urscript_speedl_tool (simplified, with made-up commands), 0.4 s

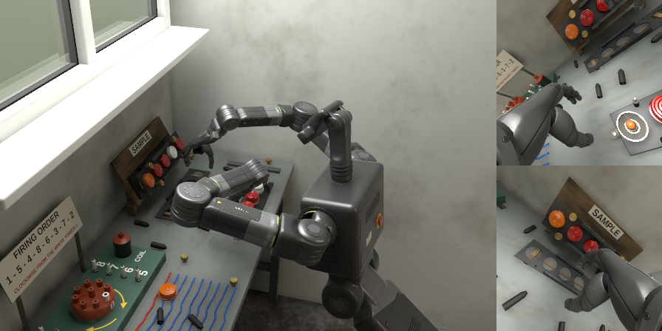R -160 968 1649, 0 100 0, -97 0 23, 73, tips 15 3 124, 24 90 126, 6 91 125, -10 40 66, -22 39 60. L -61 1029 1406, 0 100 0, 98 0 -18, 73, tips 15 -2 124, 24 -91 126, 6 -90 125, -10 -41 65, -21 -40 58. Base. Camera 1132, 1 51 86, 100 -2 0

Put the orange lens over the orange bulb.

right: speedl(in_tool([0.001, 0.000, 0.000, 0.00, 0.00, 0.00]), a=5)
right: rq_move(62)
right: set_thumb([0.000, 0.000, 0.000])
right: set_index([0.000, 0.000, 0.000])
right: set_middle([0.000, 0.000, 0.000])
right: set_ring([0.000, 0.000, 0.000])
right: set_little([0.000, 0.000, 0.000])
left: speedl(in_tool([-0.220, -0.087, 0.001, -0.01, 0.00, -0.53]), a=5)
left: rq_move(62)
left: set_thumb([0.000, 0.000, 0.000])
left: set_index([0.000, 0.000, 0.000])
left: set_middle([0.000, 0.000, 0.000])
left: set_ring([0.000, 0.002, 0.003])
left: set_little([0.000, 0.000, 0.000])
set_base([0.000, 0.000, 0.000])
